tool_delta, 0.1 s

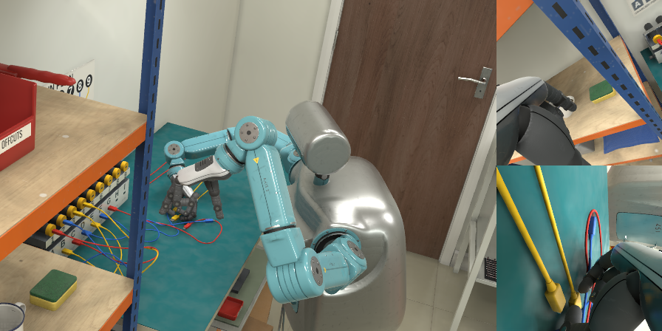R -68 1155 1809, -33 73 -60, 88 0 -48, 10, tips 17 29 106, 18 65 107, 6 43 74. L -14 728 1176, 0 100 0, 100 0 9, 72, tips 15 12 123, 16 -105 124, 6 -44 74. Base. Camera 1938, 7 46 89, 99 -14 0

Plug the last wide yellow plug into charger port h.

R501500501500500500502t500501501i500500501m500500500 L500500500500500500501t500500500i500500500m500500500 B500500500
